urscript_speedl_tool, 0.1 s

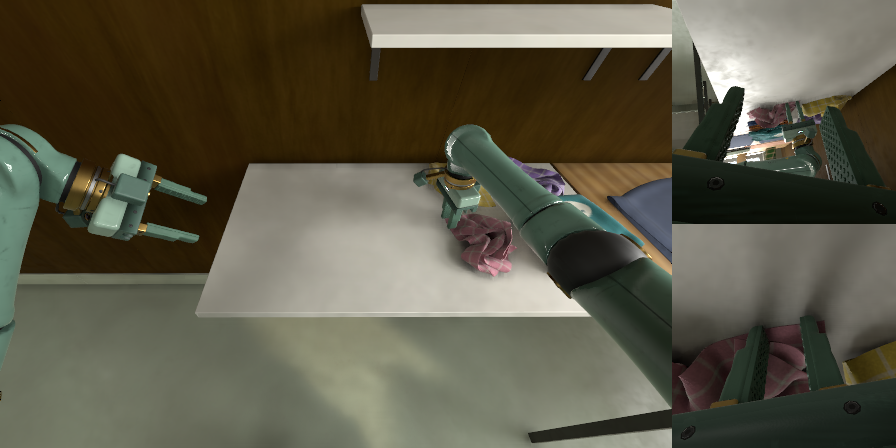R 287 494 463, 13 99 -1, -13 3 99, 26. L -241 328 310, 67 70 25, 0 -34 94, 61. Base. Head 0 48. Camera 1269, 0 74 67, 100 0 0

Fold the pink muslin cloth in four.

speedl(in_tool([0.002, 0.001, 0.019, 0.00, 0.00, 0.00]), a=5) # right
rq_move(194) # right
speedl(in_tool([0.000, 0.000, 0.000, 0.00, 0.00, 0.00]), a=5) # left
rq_move(115) # left
set_base([0.000, 0.000, 0.00])
set_head([0.00, 0.00])
